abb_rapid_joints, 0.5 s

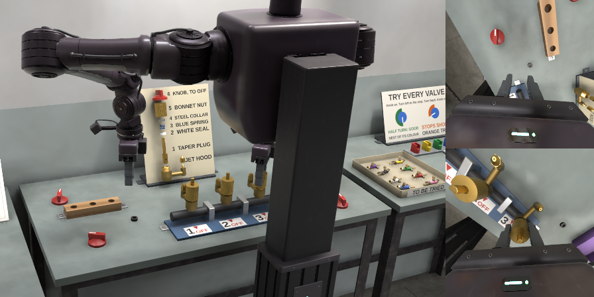R joints 81 31 -119 126 -66 -25 -47, 265 -105 109, 0 0 -100, 76 -65 0, 35. L joints 98 76 -125 132 -67 -16 -150, 302 284 155, 0 0 -100, 93 -38 0, 32. Torso joints 847. Base. Camera -1121 742 896, 82 -42 -40, -43 -90 6
T_ROB_R: MoveAbsJ [81.5,30.9,-118.9,126.4,-66.4,-25.4,-47.5], vmax, fine, tool0;
T_ROB_R: g_MoveTo 34.9;
T_ROB_L: MoveAbsJ [97.6,75.5,-125.0,131.6,-67.3,-16.5,-150.0], vmax, fine, tool0;
T_ROB_L: g_MoveTo 32.0;
Set_torso [846.8];
Set_base [0.0,0.0,0.0];

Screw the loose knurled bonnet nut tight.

T_ROB_R: MoveAbsJ [75.1,33.5,-112.3,126.2,-71.9,-28.2,13.7], vmax, fine, tool0;
T_ROB_R: g_MoveTo 29.8;
T_ROB_L: MoveAbsJ [97.7,75.7,-125.0,131.7,-67.4,-16.5,-150.0], vmax, fine, tool0;
Set_base [-0.1,0.0,0.0];
